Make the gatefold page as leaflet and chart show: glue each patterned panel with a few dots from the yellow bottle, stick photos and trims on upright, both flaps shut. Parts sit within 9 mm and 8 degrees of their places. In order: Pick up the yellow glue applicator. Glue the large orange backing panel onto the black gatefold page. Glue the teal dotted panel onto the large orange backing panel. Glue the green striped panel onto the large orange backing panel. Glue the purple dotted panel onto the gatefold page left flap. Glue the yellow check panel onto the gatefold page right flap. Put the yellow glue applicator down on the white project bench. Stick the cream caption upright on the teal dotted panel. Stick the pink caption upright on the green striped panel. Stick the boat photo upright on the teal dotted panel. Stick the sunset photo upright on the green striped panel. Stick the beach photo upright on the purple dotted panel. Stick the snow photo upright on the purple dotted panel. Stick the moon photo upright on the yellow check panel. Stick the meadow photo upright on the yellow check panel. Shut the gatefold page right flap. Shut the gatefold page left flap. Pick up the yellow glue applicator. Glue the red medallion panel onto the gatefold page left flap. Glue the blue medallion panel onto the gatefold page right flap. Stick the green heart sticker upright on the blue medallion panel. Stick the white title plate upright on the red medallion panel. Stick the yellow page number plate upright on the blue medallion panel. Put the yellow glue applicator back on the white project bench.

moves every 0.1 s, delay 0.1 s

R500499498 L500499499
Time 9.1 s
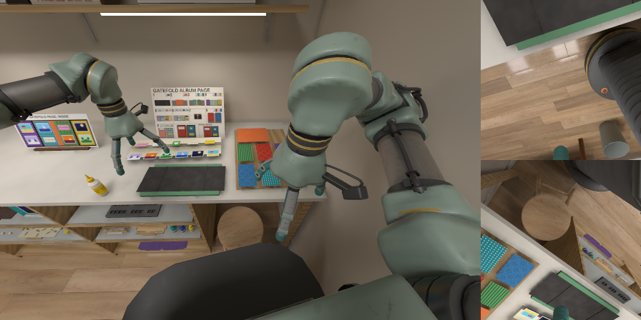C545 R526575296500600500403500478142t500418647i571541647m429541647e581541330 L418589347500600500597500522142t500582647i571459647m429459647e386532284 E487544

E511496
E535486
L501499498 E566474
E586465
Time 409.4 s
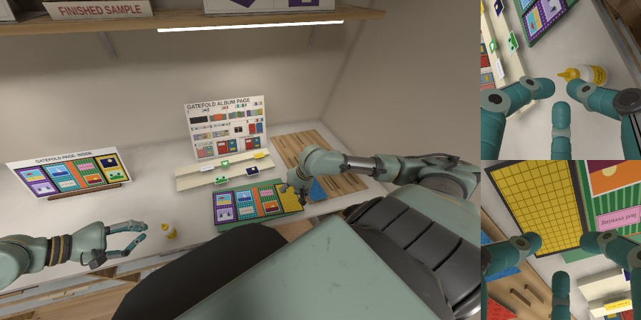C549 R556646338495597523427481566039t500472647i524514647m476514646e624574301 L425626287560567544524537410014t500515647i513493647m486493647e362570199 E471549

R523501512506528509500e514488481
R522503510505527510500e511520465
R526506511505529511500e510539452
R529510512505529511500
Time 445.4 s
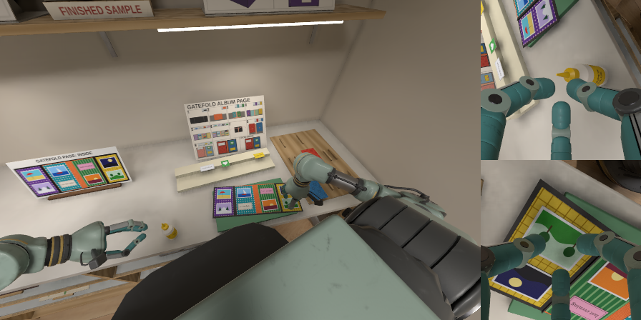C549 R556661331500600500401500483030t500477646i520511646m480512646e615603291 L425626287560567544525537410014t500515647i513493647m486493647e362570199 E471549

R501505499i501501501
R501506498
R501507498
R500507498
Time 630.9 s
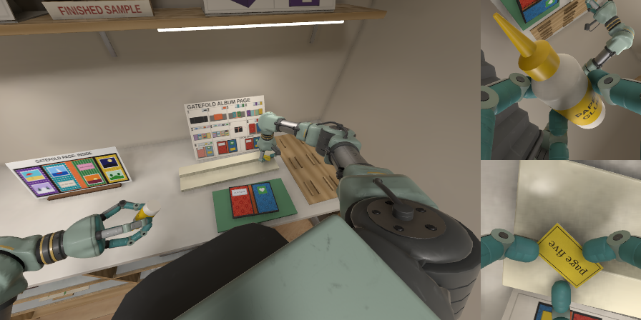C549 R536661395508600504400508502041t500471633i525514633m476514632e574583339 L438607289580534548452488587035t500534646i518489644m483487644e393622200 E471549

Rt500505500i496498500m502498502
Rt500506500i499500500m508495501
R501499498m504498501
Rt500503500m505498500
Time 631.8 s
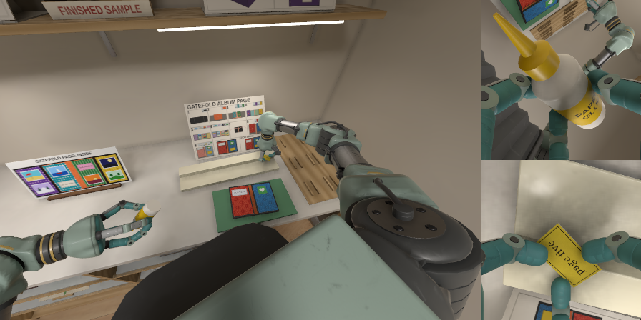C549 R536660395508600504400508502032t500480633i523514633m479512632e574583339 L438607289580534548452488587035t500534646i518489644m483487644e393622200 E471549

Rt500500499
hold
hold
hold
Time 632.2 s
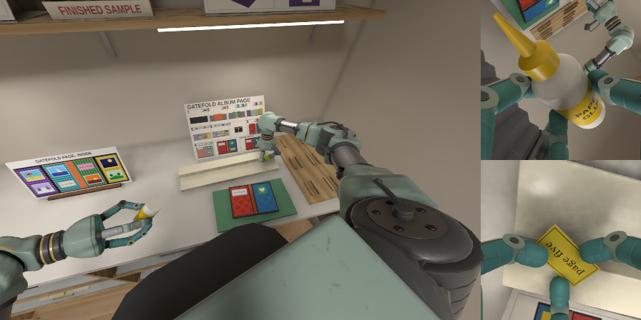C549 R536661394509600504400508502030t500480631i523512632m480510632e574583339 L438607289580534548452488587035t500534646i518489644m483487644e393622200 E471549

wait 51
R501498499
R501496499
R500494499i496498499
R499493499
R499492498
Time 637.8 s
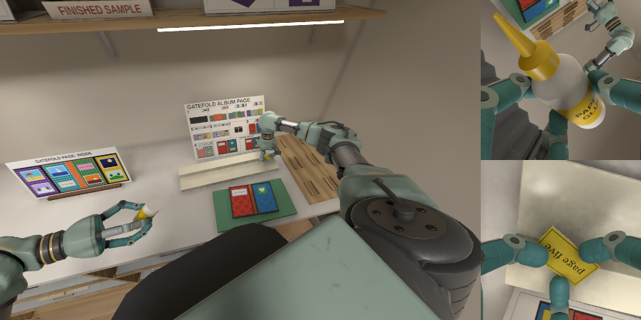C549 R536659394509600504400509502029t500480632i523511632m480510632e574583339 L438607289580534548452488587035t500534646i518489644m483487644e393622199 E471549

R500492498
hold
R500496499
hold
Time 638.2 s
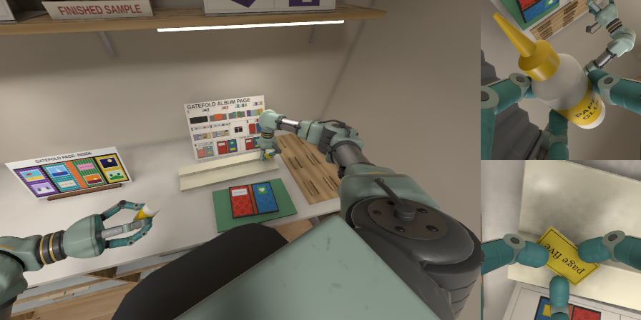C549 R536658394509600504400509502029t500480632i523511632m480510632e575582339 L438607289580534548452488587035t500534646i518489644m483487644e393622200 E471549

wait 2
R500490498
R500481497
R500475492500499500500
R500477485500498500500
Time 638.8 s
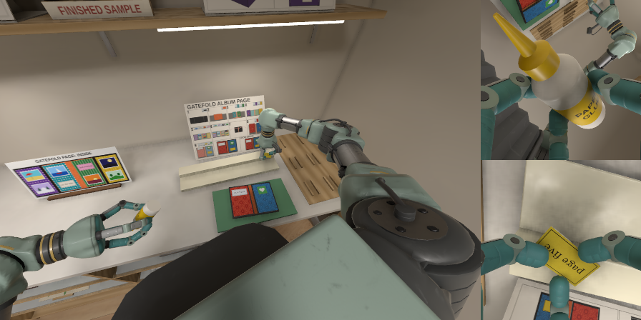C549 R536654394509600504400509502029t500480632i523511632m480510632e577579339 L438607289580534548452488587035t500534646i518489644m483487644e393622199 E471549

R498484471500496500500
R497491460500494500500
R496496452500492500500
R496498450499492500500
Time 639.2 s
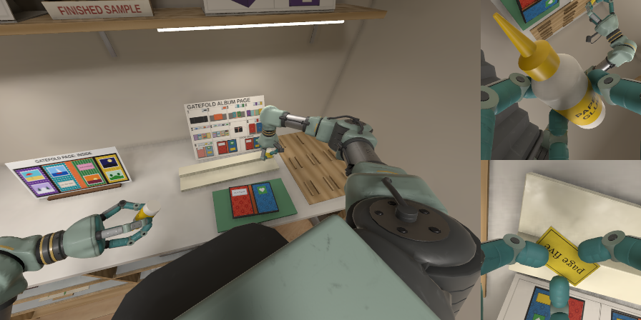C549 R535649384508600505400509496029t500480632i523511632m480510632e585577337 L438607289581534548452488587035t500534646i518489644m483487644e393622199 E471549

R496499449499492500500
R496499450499492500500
R496499450500492500500
R496499450500492500500
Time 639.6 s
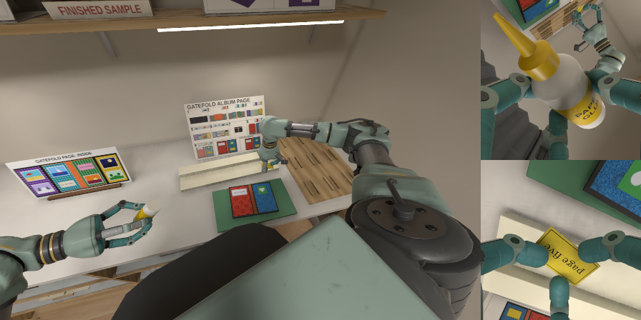C549 R533649366508600506401509486029t500480632i523511632m480510632e592576333 L438607289580534548452488587035t500534646i518489644m483487644e393622200 E471549

R496499450500492500500
R496499450499492500500
R496499450499492500500
R496499450500492500500
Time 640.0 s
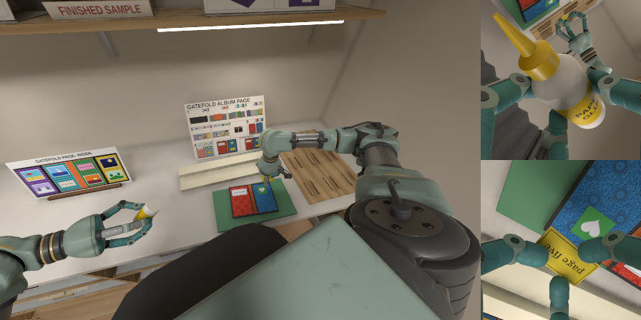C549 R532649346507600507404509474029t500480632i523511632m480510632e596577331 L438607289581534548452488587035t500534646i518489644m483487644e393622200 E471549

R496502452500492500500
R496507457500493500500
R497513470499495500500
R498518482
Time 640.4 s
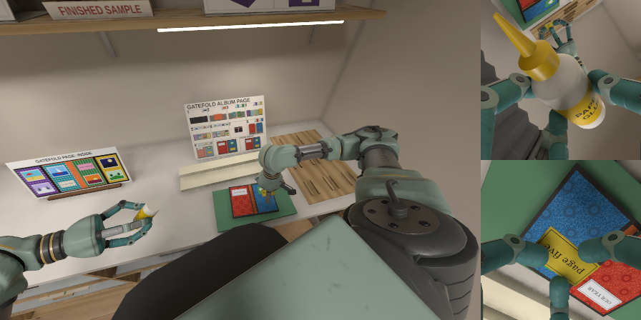C549 R530651331507600507406509467029t500480632i523511632m480510632e595580330 L438607289581534548452488587035t500534646i518489644m483487644e393622200 E471549

R500514493
hold
hold
hold
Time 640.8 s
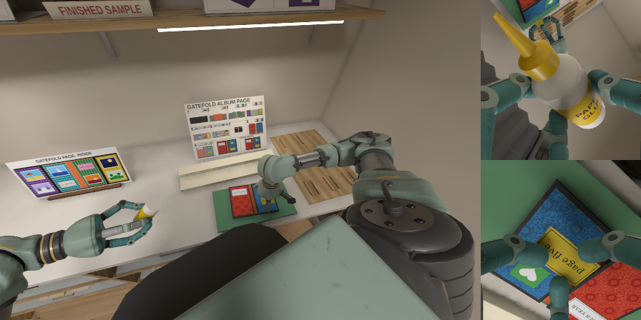C549 R530655329507600507407509465029t500480632i523511632m480510632e595582329 L437607289580534548452488587035t500534646i518489644m483487644e393622200 E471549

R500509498
R500519498
R501522498
R501517499
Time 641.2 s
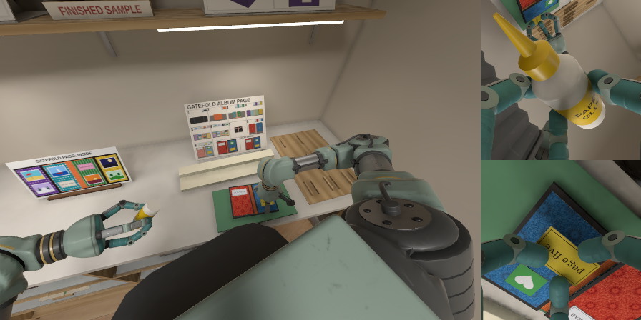C549 R530661328507600507407509465029t500480632i523511632m480510632e594585329 L438607289580534549452488587035t500534646i518489644m483487644e393622200 E471549

R501513499
R500510499500500502500
R500507499495500507500
R501504500492500513500
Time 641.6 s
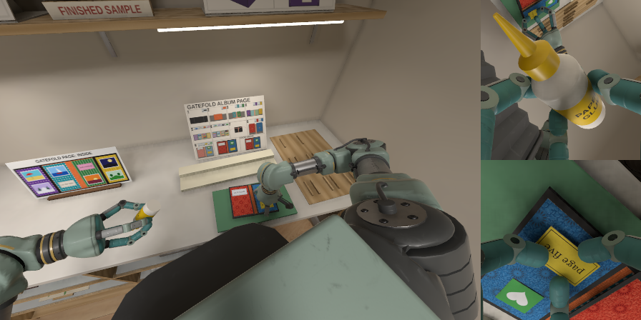C549 R530665328504600505406505465029t500480632i523511632m480510632e595587327 L438607289581534548452488587035t500534646i518489644m483487644e393622200 E471549

R501502500492500511500
R501502499
R500502499499499502500
hold
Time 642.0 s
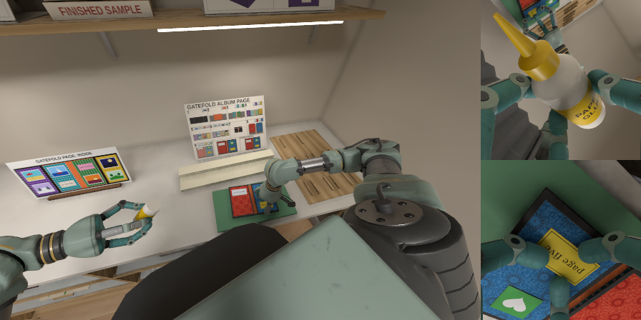C549 R530666329494600498407494465029t500480630i522512632m480510632e599585325 L437607289580534549452488587035t500534646i518489644m483487644e393622200 E471549

hold
hold
hold
R500502499
R500503499
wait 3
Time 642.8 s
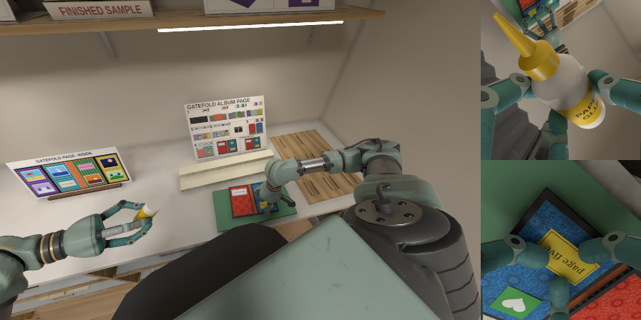C549 R530666329494600498407494465029t500480630i522512632m480510632e600585325 L437607290580534549452488587035t500534646i518489644m483487644e393622200 E471549

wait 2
R499503498t500498502i497499499m503500499
R498503498t500494503i500501500m499502500
R496502497t500489503i504503500m494505500
R496501497t500488505i505505501m492507501
R496501497t500487505i506505501m492506501
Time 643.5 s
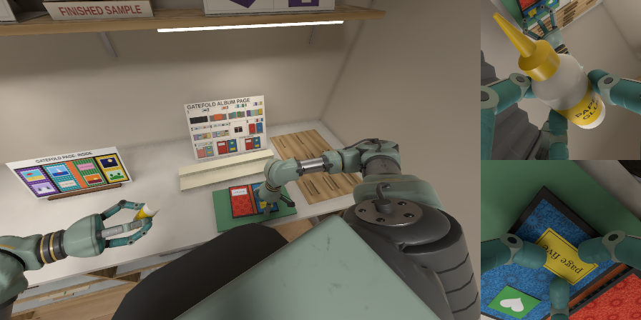C549 R528666328494600498407494465040t500475630i525514632m475514632e599585325 L437607290581534549452488587035t500534646i518489644m483487644e393622200 E471549

R497500498t500488505i504503501m496503500
Rt500489504
Rt500490504
Rt500491504
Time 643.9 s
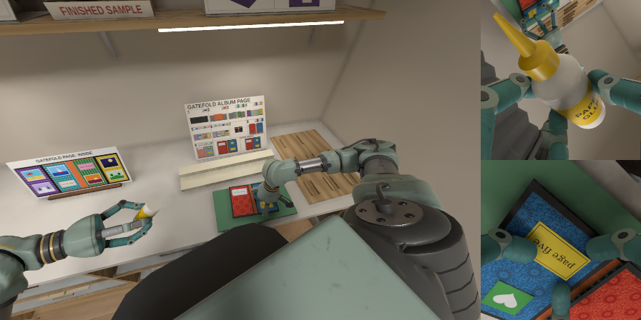C549 R528666328494600498407494465048t500469631i528516633m472516632e598586326 L438607290581534549452488587035t500534646i518489644m483487644e394622200 E471549

R502502499
hold
Rt500493504
Rt500494505
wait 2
R501497498499500503500t500494505
R499492496498500505500
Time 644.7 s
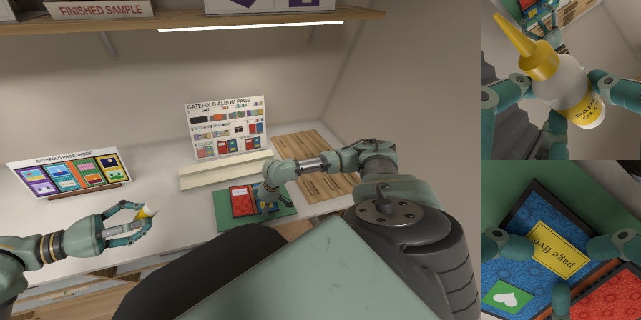C549 R528665328494600499407494465049t500467632i528516633m472516632e598585326 L438607290581534549452488587035t500534646i518489644m483487644e393622200 E471549

R491492493t500495504
R483495490t500498502
R483499491
R489503494t500502500
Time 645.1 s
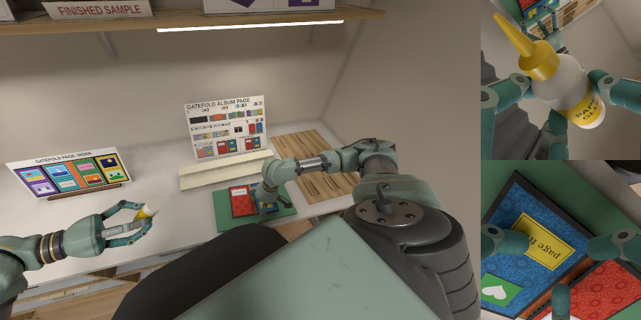C549 R522663325490599497407490465052t500463636i528516633m472516632e596586326 L437607289580534548452488587035t500534646i518489644m483487644e393622200 E471549

R496506497t500503499
R499507498
R500506498t500502501
Rt500502502
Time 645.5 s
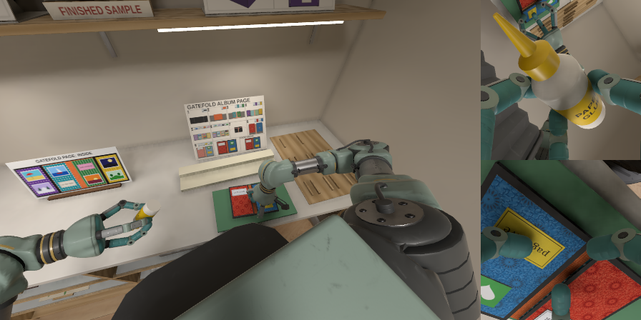C549 R522665325491600497407490465049t500466633i528516633m472516632e595588327 L437607289580534549452488587035t500534646i518489644m483487644e393622200 E471549

R498499498t500502502
R496495497t500503502
R491494497
R487495497
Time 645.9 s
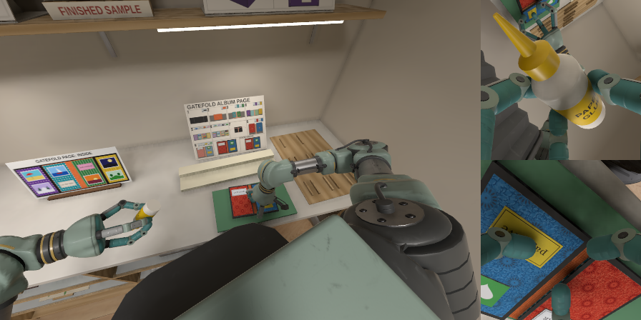C549 R521664324490599497407490465047t500469635i528516633m472516632e594588327 L437607289581534548452488587035t500534646i518489644m483487644e393622200 E471549

R488499497t500500498
R493503497t500499498
R498506498
R500506499t500499499
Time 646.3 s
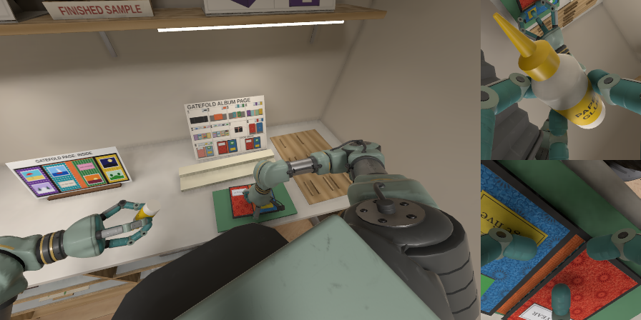C549 R518665324490599497407490465048t500469633i528516633m472516632e592590328 L438607289580534549452488587035t500534646i518489644m483487644e393622200 E471549

Rt500499500
R500501499
R500496499
R500489499t500498502
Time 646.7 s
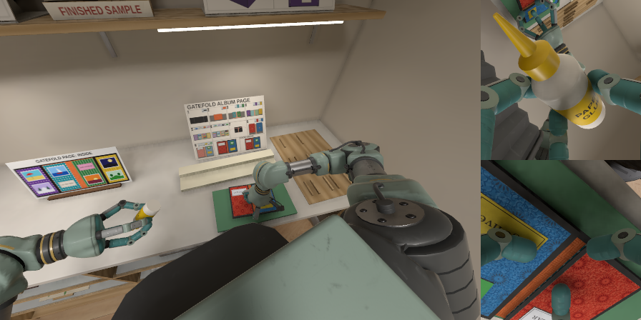C549 R517665324490599497407490465048t500469632i528516633m472516632e591590328 L437607289580534549452488587035t500534646i518489644m483487644e393622200 E471549

R500478499t500498501
R500469499t500499500
R500466499
R501469499t500501500
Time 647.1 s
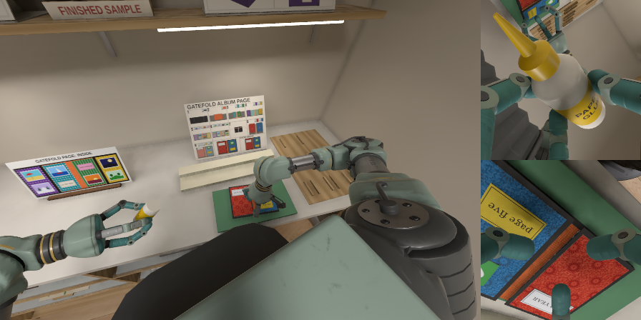C549 R517656324490599497407490465049t500467633i528516633m472516632e592585330 L438607289581534548452488587035t500534646i518489644m483487644e393622200 E471549

R500479499
hold
hold
hold
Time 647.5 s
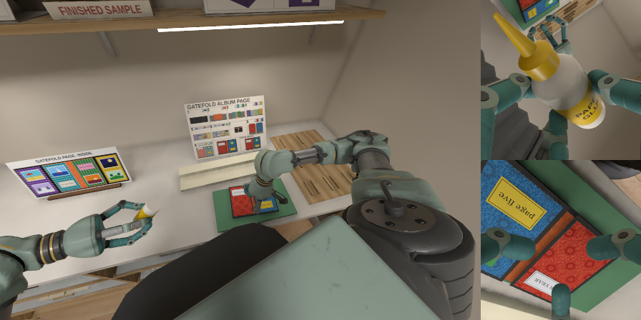C549 R517651324490599497407490465048t500468633i528516633m472516632e593582331 L438607289580534548452488587035t500534646i518489644m483487644e393622200 E471549

R501499499
hold
L500494499497499498500
L500486500491496495500
L499483501483493491500
L498487502475490487500
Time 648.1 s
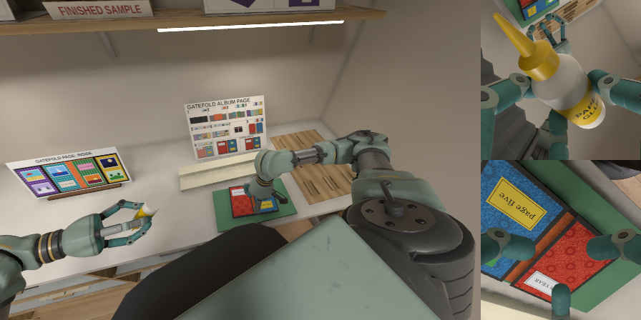C549 R517651324490599497407490465048t500468633i528516633m472516632e593582331 L437603290580535548448500586035t500534646i518489644m483487644e390619201 E471549

L498495503470488483500
L498500503468487482500
L499503502468487482500e489488500
L498504502468486483500
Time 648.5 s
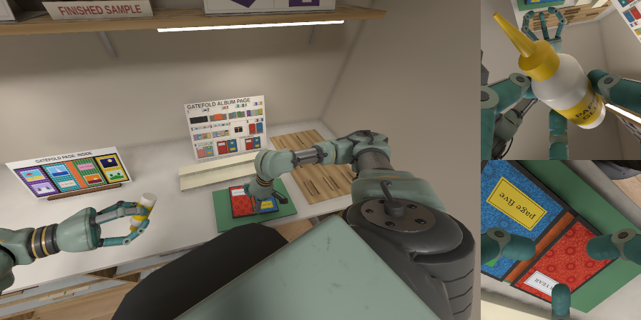C549 R518651324490599497407490465048t500468633i528516633m472516632e593582331 L437603291581536547441538572035t500534646i518489644m483487644e384613200 E471549

L498505503468486482500
L498505503467486483500
L499506503467486483500
L498507502467486483500
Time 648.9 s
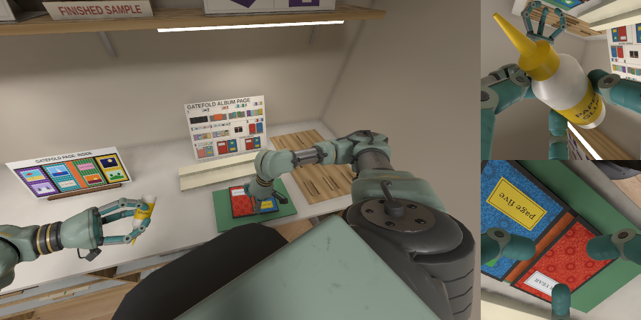C549 R518651324490599497407490465048t500468633i528516633m472516632e593582331 L436605293580538546445577533035t500534646i518489644m483487644e380608200 E471549

L498508502468486483500
L498508502468485483500
L499508503468485483500e494493503
L498509503468485483500e495493504
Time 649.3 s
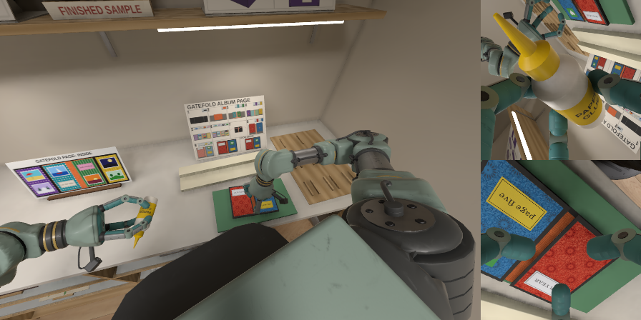C549 R518651324490599497407490465048t500468633i528516633m472516632e593582331 L435608294580539545459591494035t500534646i518489644m483487644e376603200 E471549

L498510503468485483500e495493505
L498510503467485484500e494491505
L498511503467485484500
L499511503468485484500
